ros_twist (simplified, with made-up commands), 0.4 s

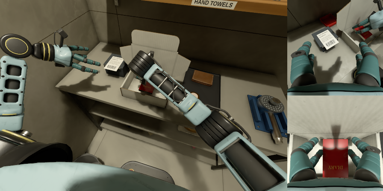R 541 107 75, 57 -3 -82, -5 -100 0, 80, tips 19 -48 131, 19 48 131, -19 41 132, -19 -40 132. L 473 369 180, 65 -50 -57, -61 -79 0, 112, tips 19 66 131, 19 -66 131, -19 -66 131, -19 66 131. Base. Head 16 54. Camera 123 23 504, 56 16 -81, 27 -96 0

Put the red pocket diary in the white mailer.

right_twist: {linear: {x: 0.001, y: -0.001, z: -0.087}, angular: {x: 0.00, y: 0.00, z: 0.00}}
right_gripper: {position: 0.081}
right_thumb: {thumb_x: 0.000, thumb_y: 0.000, thumb_z: 0.000}
right_index: {index_x: 0.000, index_y: 0.000, index_z: 0.000}
right_middle: {middle_x: 0.000, middle_y: 0.000, middle_z: 0.000}
right_ring: {ring_x: 0.000, ring_y: 0.000, ring_z: 0.000}
left_twist: {linear: {x: 0.000, y: 0.000, z: 0.000}, angular: {x: 0.00, y: 0.00, z: 0.00}}
left_gripper: {position: 0.112}
left_thumb: {thumb_x: 0.000, thumb_y: 0.000, thumb_z: 0.000}
left_index: {index_x: 0.000, index_y: 0.000, index_z: 0.000}
left_middle: {middle_x: 0.000, middle_y: 0.000, middle_z: 0.000}
left_ring: {ring_x: 0.000, ring_y: 0.000, ring_z: 0.000}
cmd_vel: {linear: {x: 0.000, y: 0.000}, angular: {z: 0.000}}
head: {pan: 0.00, tilt: 0.00}
